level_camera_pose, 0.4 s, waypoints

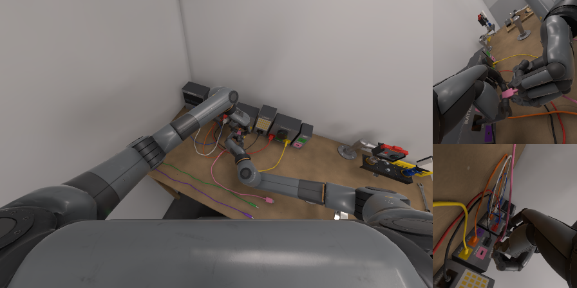R 104 567 402, 40 14 91, -91 -2 40, 1, tips 24 31 125, 25 62 123, 6 35 76, -12 33 68. L 117 582 430, 3 100 -3, -98 4 20, 6, tips 18 -30 107, 25 -59 110, 6 -45 63, -14 -43 56. Base. Head 0 58. Camera 1486, 0 85 53, 100 0 0
R526642351540514591409498540001t500500500i500500500m500500500r500500500 L529645357503600497402504520006t500500500i500500500m500500500r500500500 B500500500 E500500

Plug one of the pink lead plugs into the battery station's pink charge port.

R526642350540514590409498541000t502521495i498477489m500501500r500500499 L529645357503600497402504519000t501489496i499512492
